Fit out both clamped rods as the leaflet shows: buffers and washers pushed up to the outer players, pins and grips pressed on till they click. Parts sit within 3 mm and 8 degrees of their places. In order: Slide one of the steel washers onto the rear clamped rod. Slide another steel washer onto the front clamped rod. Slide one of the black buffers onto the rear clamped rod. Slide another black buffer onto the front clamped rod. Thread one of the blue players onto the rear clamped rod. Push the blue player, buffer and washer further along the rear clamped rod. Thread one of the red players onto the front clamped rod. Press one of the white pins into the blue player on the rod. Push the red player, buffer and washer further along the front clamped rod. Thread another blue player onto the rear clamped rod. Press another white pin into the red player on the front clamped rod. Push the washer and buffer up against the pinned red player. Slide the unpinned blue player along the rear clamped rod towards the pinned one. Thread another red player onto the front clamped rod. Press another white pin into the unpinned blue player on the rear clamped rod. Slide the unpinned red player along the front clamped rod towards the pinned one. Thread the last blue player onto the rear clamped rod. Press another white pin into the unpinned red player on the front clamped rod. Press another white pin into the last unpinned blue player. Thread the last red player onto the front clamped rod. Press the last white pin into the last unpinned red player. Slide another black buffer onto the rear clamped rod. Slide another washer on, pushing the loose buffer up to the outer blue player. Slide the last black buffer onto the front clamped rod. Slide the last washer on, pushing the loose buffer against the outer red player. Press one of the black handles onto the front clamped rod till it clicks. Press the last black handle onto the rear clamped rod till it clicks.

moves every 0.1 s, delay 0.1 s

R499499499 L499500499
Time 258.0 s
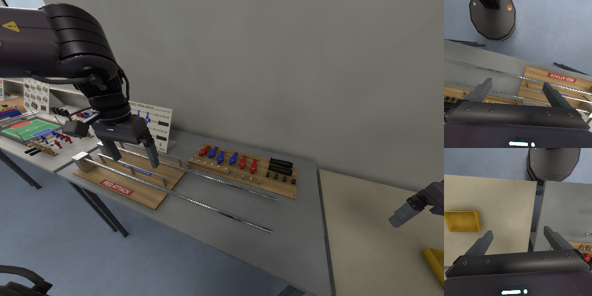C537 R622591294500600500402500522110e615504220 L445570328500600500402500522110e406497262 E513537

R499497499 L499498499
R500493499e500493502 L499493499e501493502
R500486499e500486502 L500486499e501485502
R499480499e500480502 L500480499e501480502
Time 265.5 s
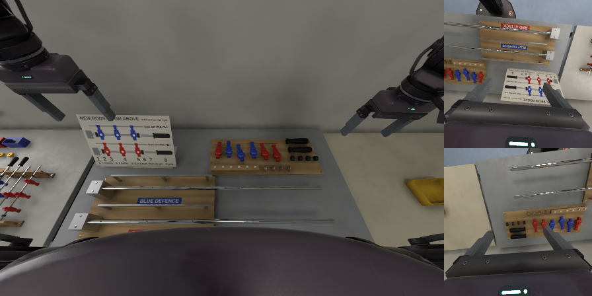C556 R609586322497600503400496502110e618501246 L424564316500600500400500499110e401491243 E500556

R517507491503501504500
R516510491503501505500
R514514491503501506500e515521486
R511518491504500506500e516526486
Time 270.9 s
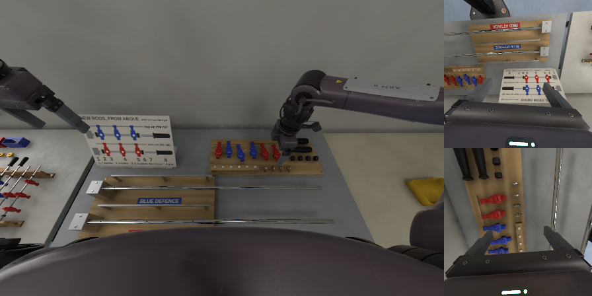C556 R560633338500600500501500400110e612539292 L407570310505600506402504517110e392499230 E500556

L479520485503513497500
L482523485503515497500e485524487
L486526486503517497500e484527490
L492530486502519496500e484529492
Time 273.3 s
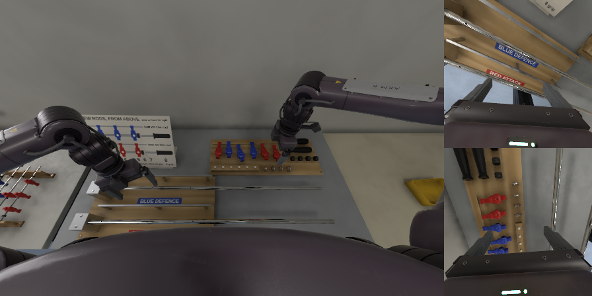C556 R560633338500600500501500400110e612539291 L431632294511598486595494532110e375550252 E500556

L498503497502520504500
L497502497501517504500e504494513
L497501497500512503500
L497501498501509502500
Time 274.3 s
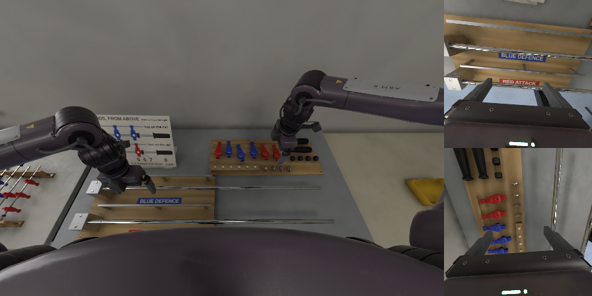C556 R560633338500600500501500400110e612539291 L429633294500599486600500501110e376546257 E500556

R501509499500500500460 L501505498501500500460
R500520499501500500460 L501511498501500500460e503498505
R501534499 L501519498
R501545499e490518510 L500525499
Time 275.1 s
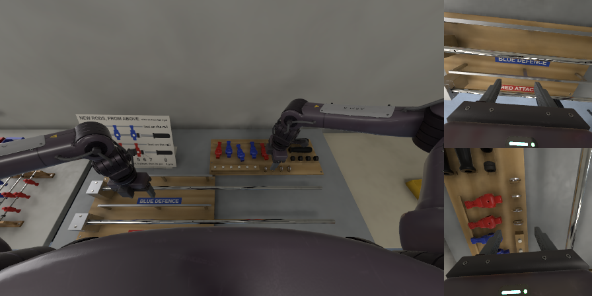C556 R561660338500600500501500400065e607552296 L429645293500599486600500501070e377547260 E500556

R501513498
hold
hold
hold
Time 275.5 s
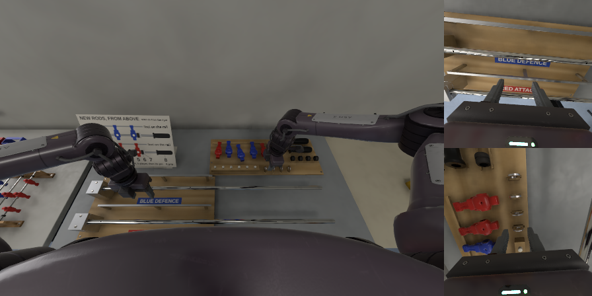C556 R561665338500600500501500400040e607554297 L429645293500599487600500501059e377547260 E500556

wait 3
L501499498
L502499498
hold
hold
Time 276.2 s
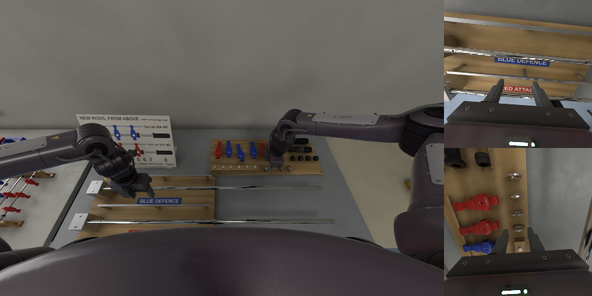C556 R561665338500600500501500400040e607554297 L430645293500599487600500501059e377547261 E500556

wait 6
R500507499
R500514499
R500517499 L500499499
R500516500
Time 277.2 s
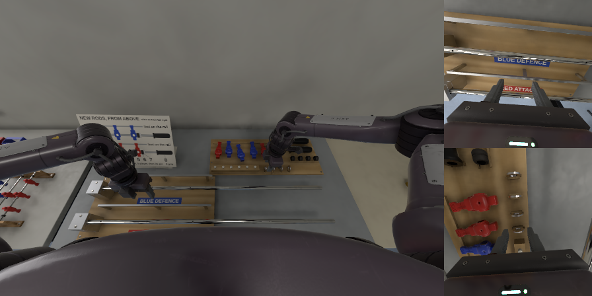C556 R560669338500600500501500400040e605557298 L430645293500599487600500501059e377547261 E500556

R501513499
R501508499500500501500
hold
R500500499500500500500
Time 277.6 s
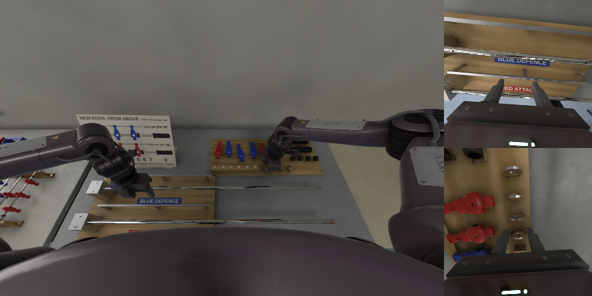C556 R561675338500600500501500400040e604559298 L430645293500599487600500501059e377547260 E500556

R500499499500500500479
hold
hold
hold
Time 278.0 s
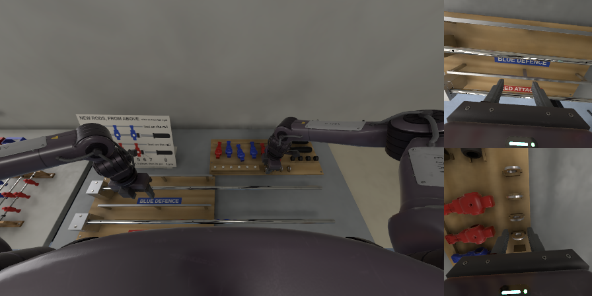C556 R560675338500600500501500400033e604559298 L430645293500599487600500501059e377547260 E500556

hold
hold
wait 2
R500492499e499494502
R501482499e502488500
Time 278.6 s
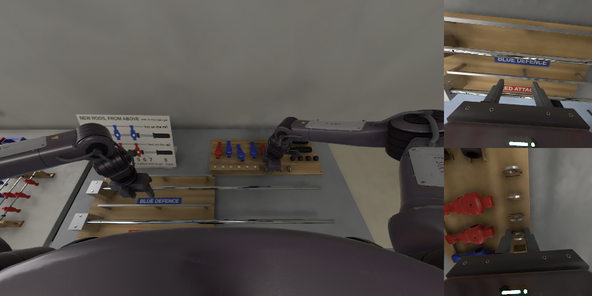C556 R560673338500600500501500400027e604558298 L430645293500599487600500501059e377547260 E500556

R505472498
R510467496
R524474492
R539485488
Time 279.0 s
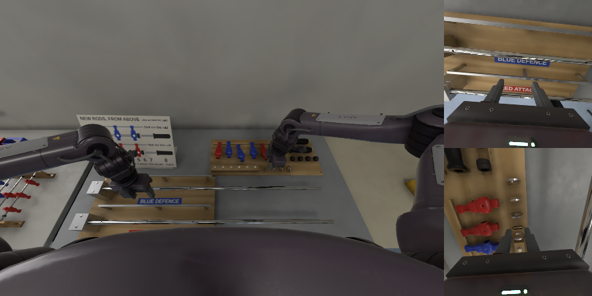C556 R566662337500600500501500400027e611552293 L430646293500599487600500501059e377548261 E500556

R548494486
R551498485
R550499485
R550499485
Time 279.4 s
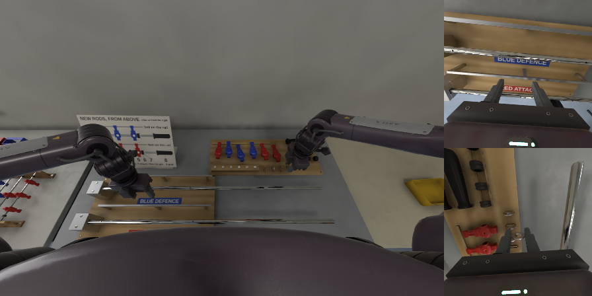C556 R587660331499600500501500400027e623550279 L429646293500599487600500501059e376548261 E500556

R551498485
R551498485
R550498485
R547499484
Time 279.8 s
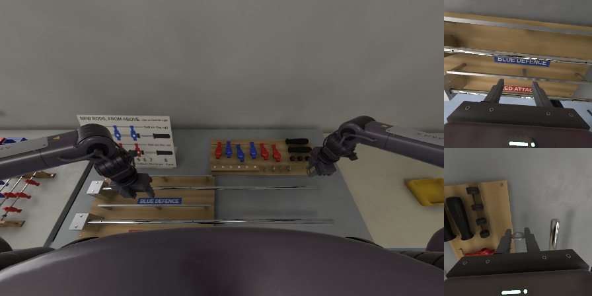C556 R609660325499600500501500400027e630550265 L429646293500599487600500501059e377548261 E500556

R535499477
R520499469
R505498467
R494498470
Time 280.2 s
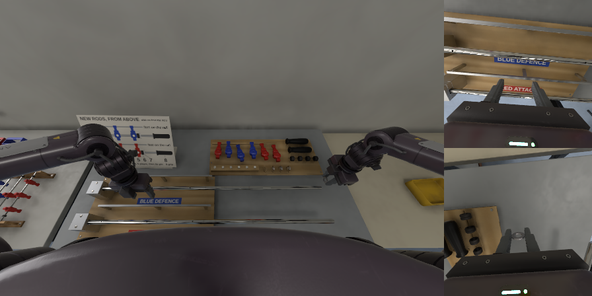C556 R619660313500600500501500400027e634551251 L429646293500599487600500501059e376548261 E500556

R489499480
R488500491
R492500497
hold
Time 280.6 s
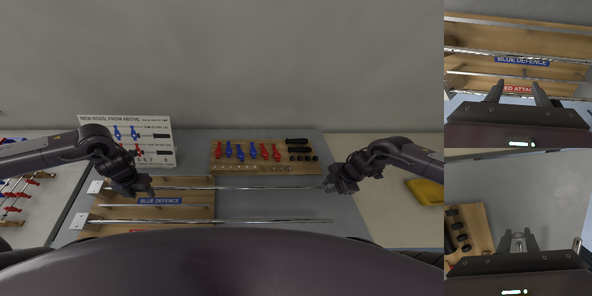C556 R616660308500600500501500400027e635551248 L429646294500599487600500501059e377547261 E500556

hold
hold
hold
hold
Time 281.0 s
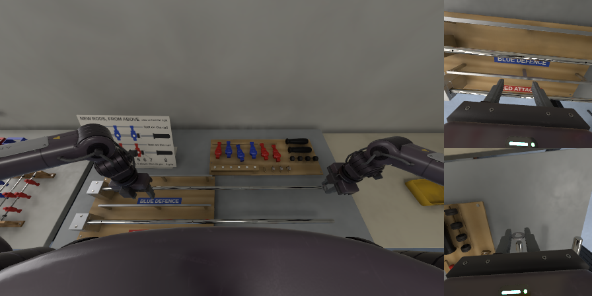C556 R616660308500600500501500400027e635551248 L429646294500599487600500501059e377548261 E500556

hold
hold
hold
R495498499
R490498499
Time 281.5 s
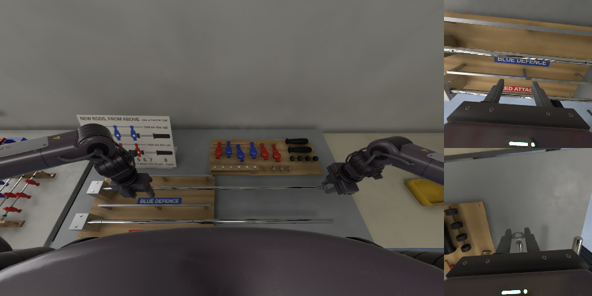C556 R615660308500600500501500400027e635551248 L429646294500599487600500501059e377548261 E500556

R490499499
R493499499
R494499499
R494499499
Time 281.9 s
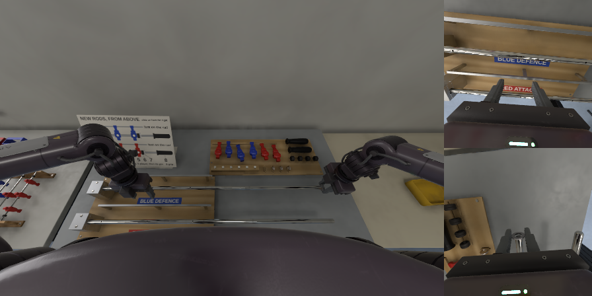C556 R612659308500600500501500400027e635551249 L429646294500599487600500501059e377548261 E500556

R493500499
R489499499
R483499499
R478499500
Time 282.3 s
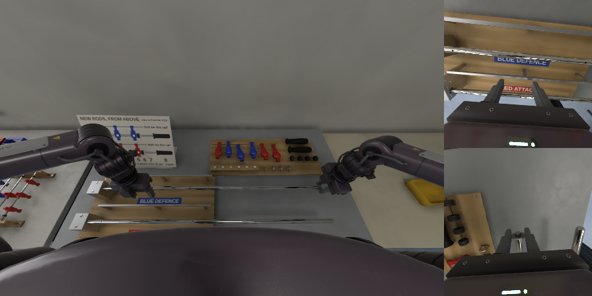C556 R608660308500600500501500400027e634551251 L429646294500599487600500501059e376548261 E500556

R477499499
R481499499
R489499499
hold
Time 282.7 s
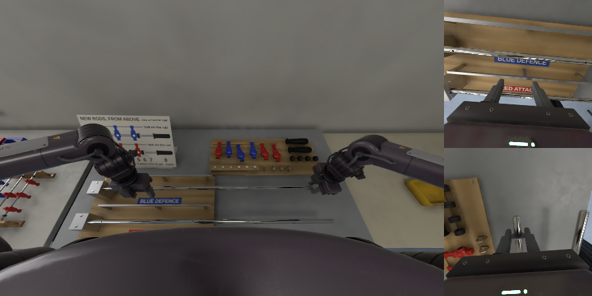C556 R599660307500600500501500400027e634551254 L429646294500599487600500501059e377548261 E500556

hold
hold
R500499499500500500513
hold
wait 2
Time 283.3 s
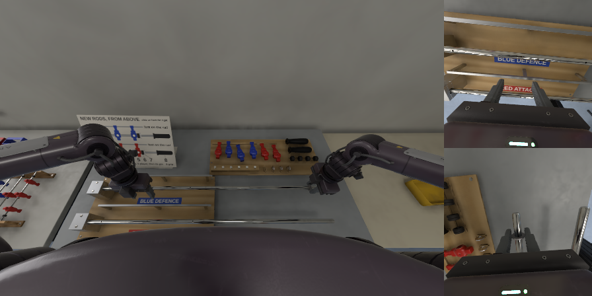C556 R599659307500600500501500400027e634551254 L429646294500599487600500501059e377548261 E500556

hold
hold
R500494499
R500486499
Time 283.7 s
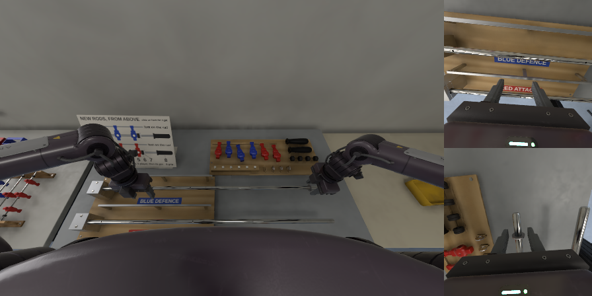C556 R599659308500600500501500400040e634551254 L429646294500599487600500501059e377548261 E500556

R497478502
R492474507
R484479516
R475490525
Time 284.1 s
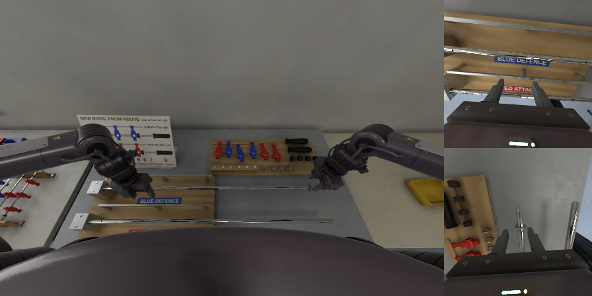C555 R595649312500600500501500400040e633550256 L429646294500599487600500501059e377548262 E500556

R469499532500500499500
R467506534
R468511533
R469516530
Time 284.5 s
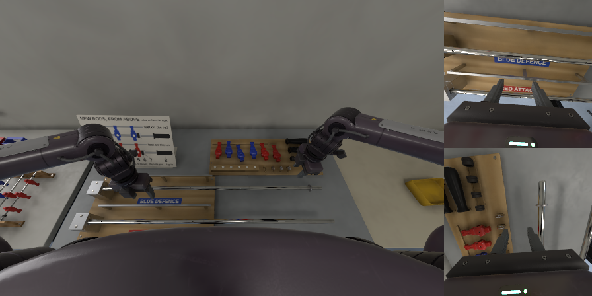C556 R582651326501600500501500400040e625550275 L430646293500599487600500501059e377547261 E500556

R472521528e473507539
R475525526
R482525519
R490522509
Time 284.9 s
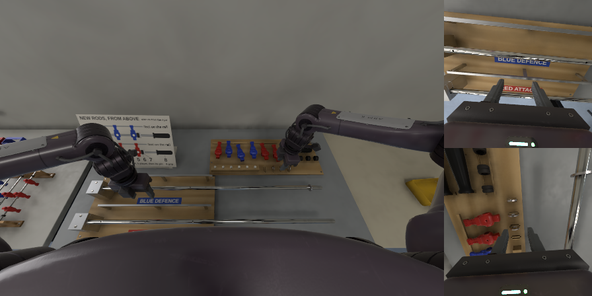C556 R571661337501600499501499400040e614554290 L430645293500599487600500501059e377547260 E500556

R497514502
R501505499
hold
hold
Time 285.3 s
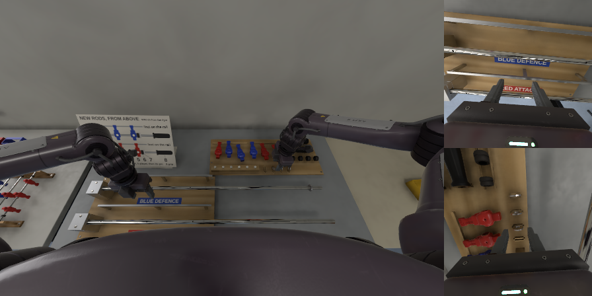C556 R570665338500600500501500400040e612556291 L430645293500599487600500501059e377547260 E500556

hold
R500500500
hold
R500499499
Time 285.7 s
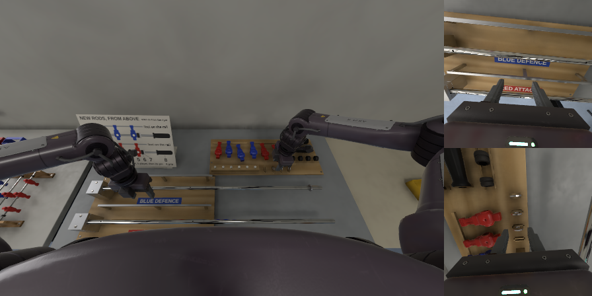C556 R570665338500600500501500400040e612556291 L430645293500599487600500501059e377547260 E500556

hold
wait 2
R501506499
R501513499
R501517499
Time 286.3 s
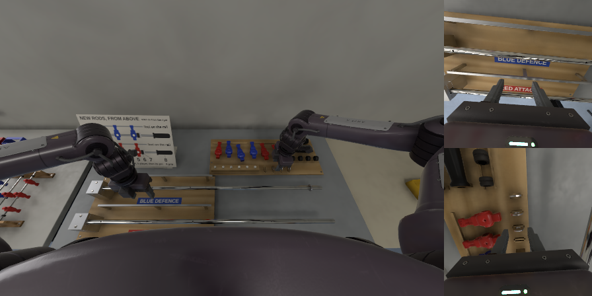C556 R570668338500600500501500400040e612558292 L430645293500599487600500501059e377547260 E500556

R500517499
R500513499
R501509498
hold
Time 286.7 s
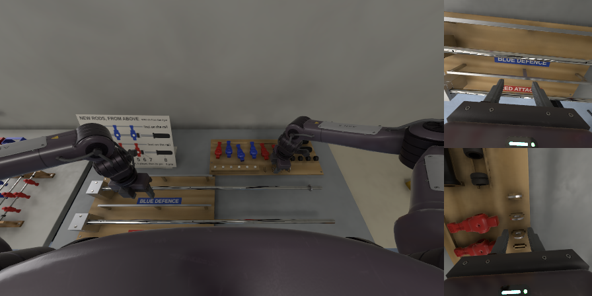C556 R570674338500600500501500400040e610561293 L430645293500599487600500501059e377547260 E500556

hold
R500500499500500501479
hold
R500499499500500500500
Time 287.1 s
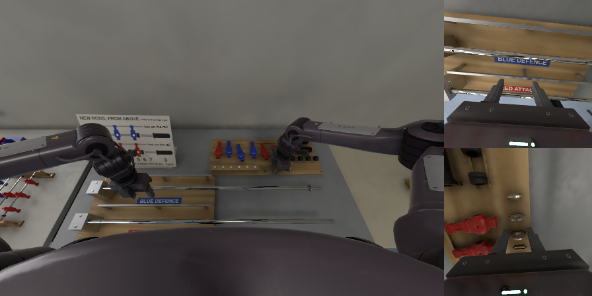C556 R570675338500600500501500400040e610561293 L430645293500599487600500501059e377547260 E500556

hold
hold
hold
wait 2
R501492499
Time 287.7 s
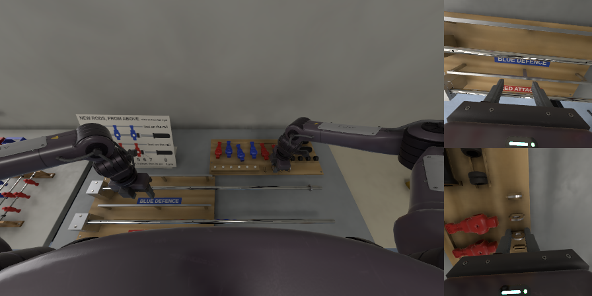C556 R570674338500600500501500400027e610561293 L430645293500599487600500501059e377547260 E500556

R501483499
R504472498e507485496
R509467496e511481492
R522474492
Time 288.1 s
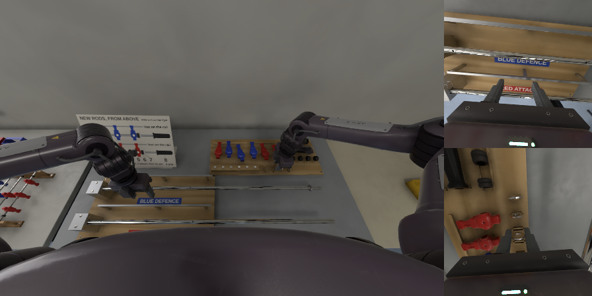C556 R572664337500600500501500400027e614555290 L430645293500599487600500501059e377547260 E500556

R536484487
R545492484
R549497483
R549499483
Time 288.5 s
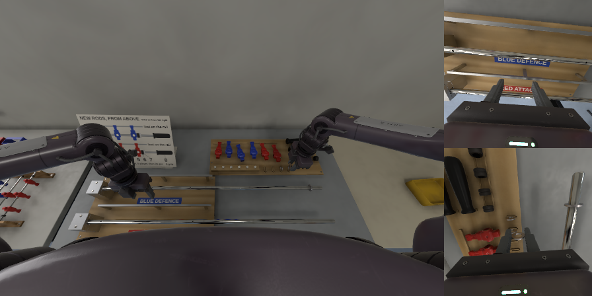C556 R590660332500600500501500400027e624552277 L429645293500599487600500501059e377547261 E500556

R549499483
R548498483
R547498481
R542498473
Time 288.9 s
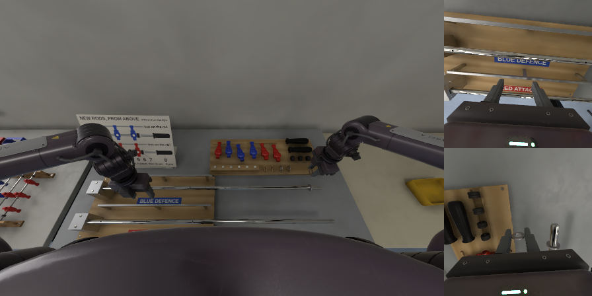C556 R612659324500600500501500400027e631552263 L429645293500599487600500501059e377547261 E500556

R535499464
R521499456
R509499451
R502499449
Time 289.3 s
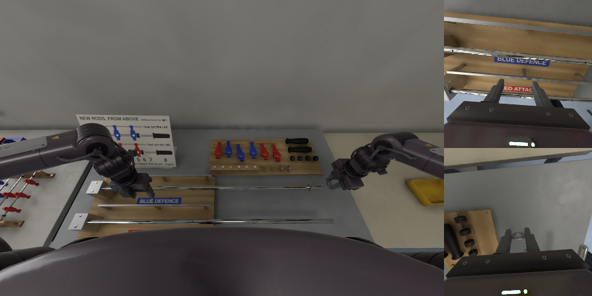C556 R622659306500600500501500400027e635551244 L429645293500599487600500501059e376547261 E500556

R500499448e499501451
R499499448e495503449
R498500450
R492500458
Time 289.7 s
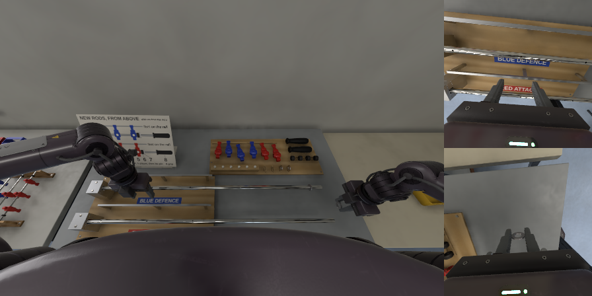C555 R622659284500600500501500400027e633552221 L429645294500599487600500501059e376547261 E500556

R487500469
R485499483
R487499492
R492500497
